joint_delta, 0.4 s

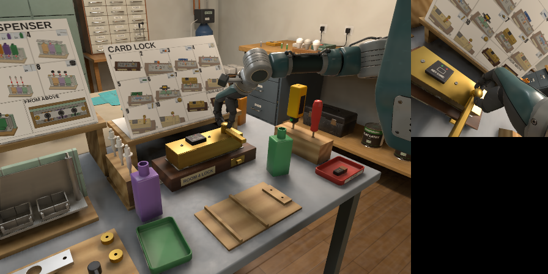R joints 68 27 -82 93 38 -70 64, 612 5 931, 0 1 -100, 99 12 0, 18, tips 12 32 123, 24 63 126, 7 67 126, -10 43 56, -22 42 51. Torso joints 751. Camera -84 472 1288, 78 -44 -44, -50 -87 -1

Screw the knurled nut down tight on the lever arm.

R486410520449424274770482t509522492i498486495m499484493r500500500l501499501
